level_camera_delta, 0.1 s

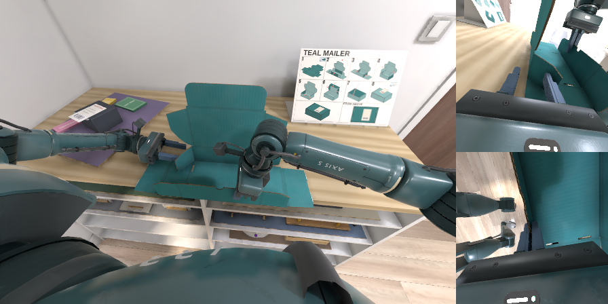R 26 419 257, -25 97 2, 11 0 99, 3. L -164 429 428, 98 16 -10, -10 0 -99, 48. Base. Head 22 45. Camera 473, 0 71 71, 100 0 0

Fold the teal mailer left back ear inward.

R500500500499500500502 L520500494500500499500 B500500500 E499500
